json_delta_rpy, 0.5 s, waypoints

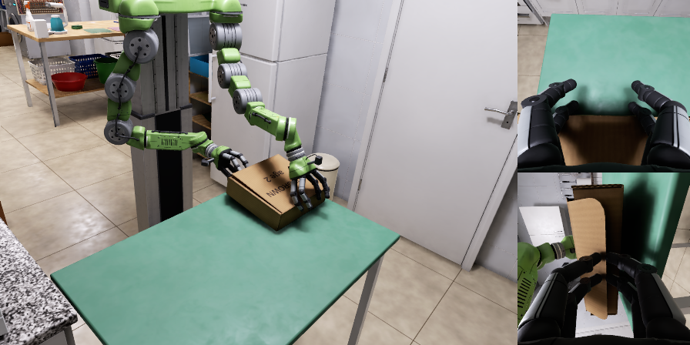R 450 -40 65, 99 0 -12, -12 1 -99, 4, tips 18 -10 147, 18 10 147, -18 10 146, -18 -11 147. L 752 -11 76, 59 0 -81, 0 -100 0, 79, tips 19 48 147, 18 -48 147, -18 -48 146, -18 48 147. Base. Camera 1304 -947 747, -57 67 -48, 73 68 7

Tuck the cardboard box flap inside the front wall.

{"right": {"position": {"x": 0.3, "y": -0.5, "z": 1.8}, "rotation": {"roll": 0.0, "pitch": 0.0, "yaw": -0.3}, "grip": 0.00, "thumb": {"thumb_x": 0.0, "thumb_y": 0.1, "thumb_z": 0.0}, "index": {"index_x": 0.0, "index_y": -4.4, "index_z": -1.5}, "middle": {"middle_x": 0.0, "middle_y": -3.1, "middle_z": -1.1}, "ring": {"ring_x": 0.0, "ring_y": 3.4, "ring_z": -1.3}}, "left": {"position": {"x": -1.7, "y": -0.4, "z": -0.4}, "rotation": {"roll": 0.2, "pitch": -4.2, "yaw": -0.1}, "thumb": {"thumb_x": 0.0, "thumb_y": 0.2, "thumb_z": 0.0}, "index": {"index_x": 0.0, "index_y": -0.3, "index_z": 0.0}, "middle": {"middle_x": 0.0, "middle_y": -0.8, "middle_z": -0.2}, "ring": {"ring_x": 0.0, "ring_y": 0.7, "ring_z": -0.4}}, "base": {"forward": -0.2, "left": 0.0, "turn_left": 0.0}}
